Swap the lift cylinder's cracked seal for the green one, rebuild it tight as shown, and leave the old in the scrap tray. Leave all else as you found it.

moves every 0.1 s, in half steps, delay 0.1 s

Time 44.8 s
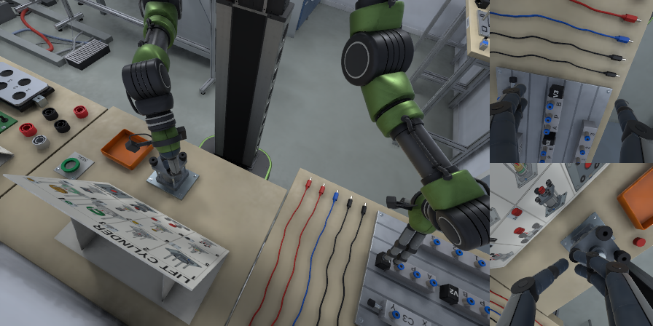C555 R467646345500600500454500589007t500487645i512511647m488511647e451589447 L609646308500600500535500594126t500575645i512426647m488426647e573570371

R498520504502400500500
R500516504500370500500
R500514502500356498500
R500512500500350498500i500501502
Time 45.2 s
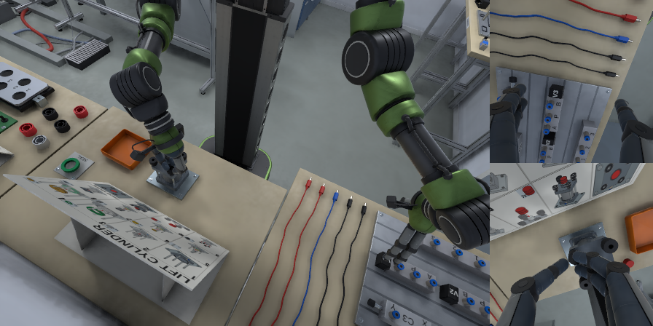C555 R467647346499600501419498559007t500487645i512510645m488512647e450588442 L609646309500600500535500594126t500575645i512426647m488426647e573570371

R500510500500348496500i500502503
R500510498502348496500i500503504
R502506498502372496500i500505505m500498500
R504490496502458498500i500508506m500497500
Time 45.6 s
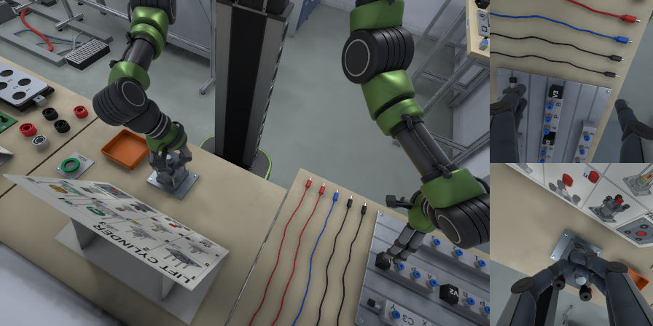C555 R466647347499600499403498475005t500487645i512506643m488514647e450583428 L609646309500600500535500594126t500575645i512426647m488426647e573570371

R506478496500550498500i500511506m500496499
R504478498500616498500i500512505
R502484504500642498500i500503500m500493497
R498490506500650498500i500498498m500498499
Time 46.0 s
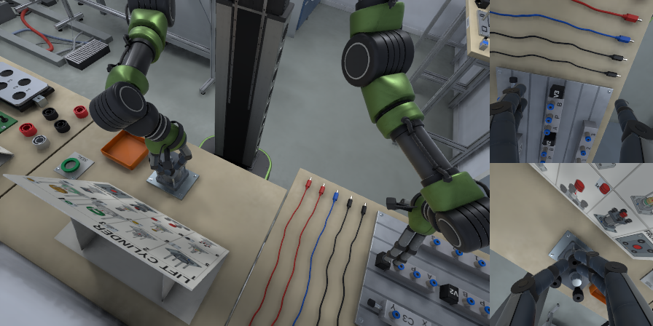C555 R467645345499600500402499479009t500487645i512514649m488513647e450584428 L609646308500600501535500594126t500575645i512426647m488426647e574570371

R498496504498650498500i500496498m500501500
R498504502498648500500
R500510498496630500500
R500518498496552498500
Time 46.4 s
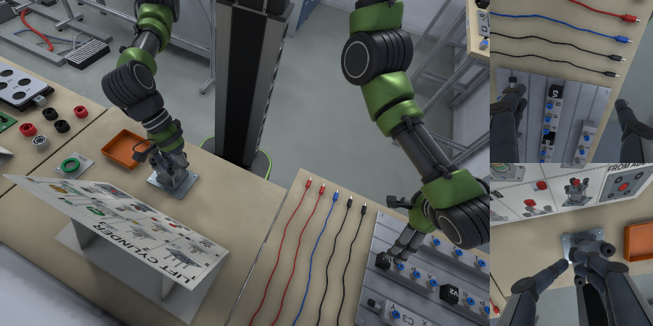C555 R467644346499600502421498561007t500487645i512512647m488511646e450588442 L609646309500600500535500594126t500575645i512426647m488426647e573571371

R502522500496464498500
R500520504498396500500
R500516506500364500500
R498514504500352498500m500501501
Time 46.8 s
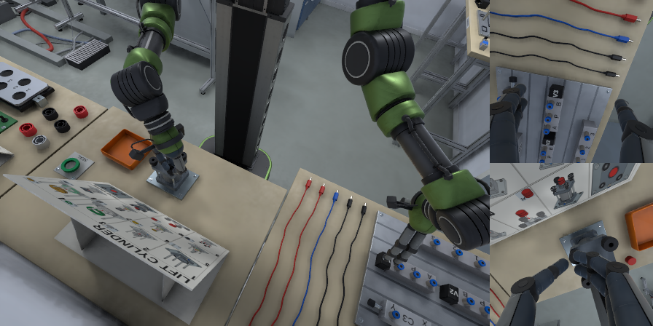C555 R467647345499600501423499563006t500487645i512511646m488511646e450588443 L609646309500600500535500594126t500575645i512426647m488426647e573570371

R498514500500348498500
R500512498500348496500i500502502m500502502
R500510500502354496500m500504503
R502498502502428498500i500504503
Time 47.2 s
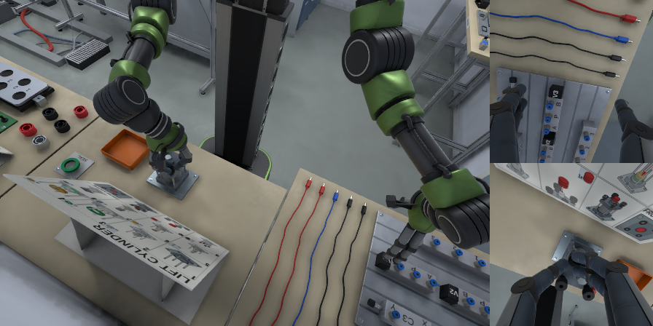C555 R467647346498600499402498481004t500487645i512509645m488507644e450584429 L609646309500600500535500594126t500575645i512426647m488426647e574570371

R502482504502524498500m500508504
R500476504502602500500i500501500m500510505
R498482504500638498500
R498490504500648498500i500499499m500500499
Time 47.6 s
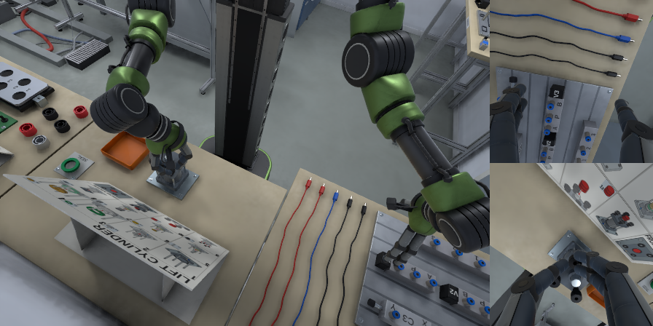C555 R467645345499600500404499472008t500487645i512512647m488513648e450583427 L609646308500600501535500594126t500575645i512426647m488426647e573571371

R500496504498650498500m500497498
R500502500498648500500
R500508498496642500500
R500516498496578500500
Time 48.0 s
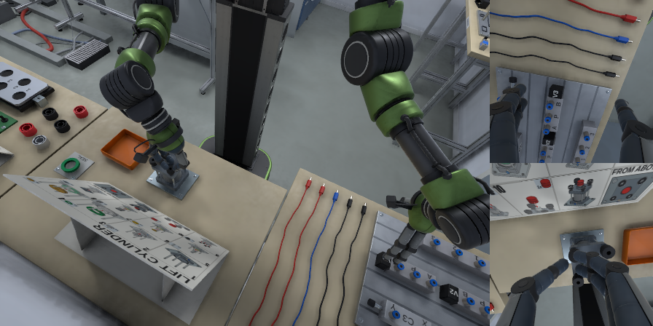C555 R467644346499600502418498557007t500487645i512511646m488512647e450588441 L609646309500600500535500594126t500575645i512426647m488426647e573571371

R500522500496488500500
R498520504498410500500
R498514506498370500500
R498512502498354498500
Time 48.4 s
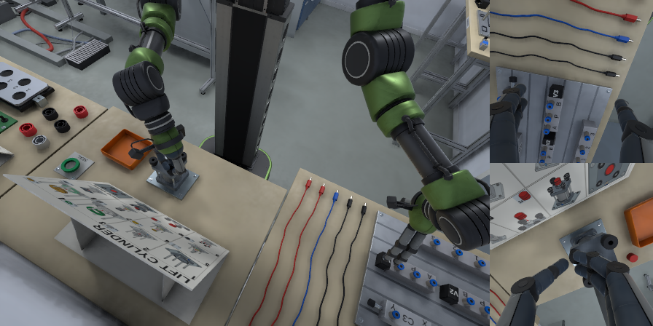C555 R467647346499600501426499568006t500487645i512511645m488511646e451588443 L609646309500600500535500594126t500575645i512426647m488426647e573570371

R500512500500350498500i500502503
R500510498500348498500
R500510496502348498500i500503504m500501501
R502500494502400496500i500505504m500501501
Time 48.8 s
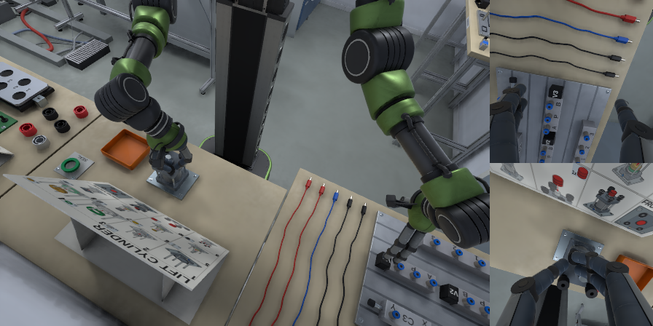C555 R467647347498600500401498489005t500487645i512508644m488511646e450584431 L609646309500600500535500594126t500575645i512426647m488426647e573570371

R506484492502494496500i500508505
R506478494500580498500i500510505
R504480500500628498500i500509504m500496499
R502486506498644498500i500501500
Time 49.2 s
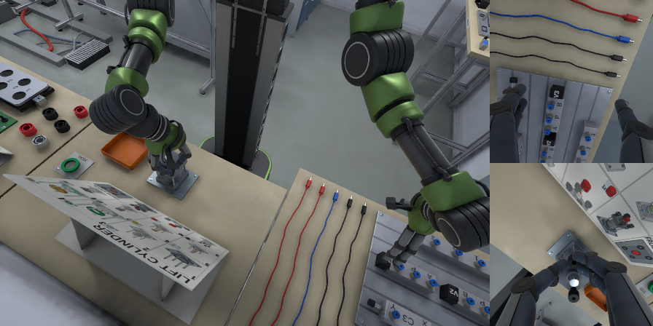C555 R467646345499600500405499468009t500487645i512512648m488515648e450583426 L609646308500600501535500594126t500575645i512426647m488426647e574570371

R498492508498650498500i500497498
R496498504498650500500
R496506500498646500500
R500514496496602498500
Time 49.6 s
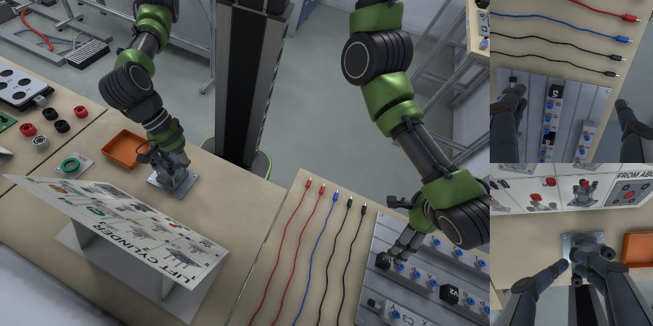C555 R467644346499600501414499551007t500487645i512512647m488512647e450588441 L609646309500600500535500594126t500575645i512426647m488426647e573571371

R502522498496514498500
R500522502498432500500
R498516504498378502500
R498514504498358500500
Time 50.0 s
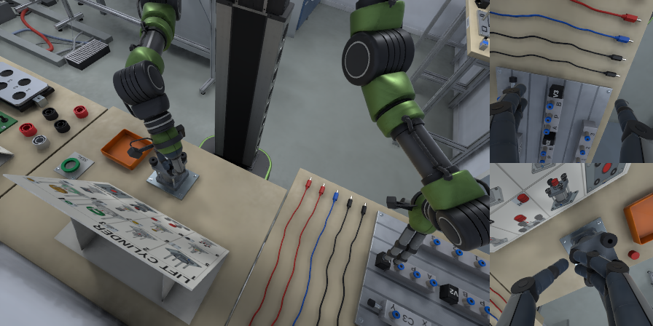C555 R467646345500600501430499572007t500487645i512511646m488512647e451588444 L609646308500600500535500594126t500575645i512426647m488426647e574570371

R498512502500350498500m500500499
R500510498500348496500i500502503
R500510498502346496500i500503504
R502504496502376496500i500505505
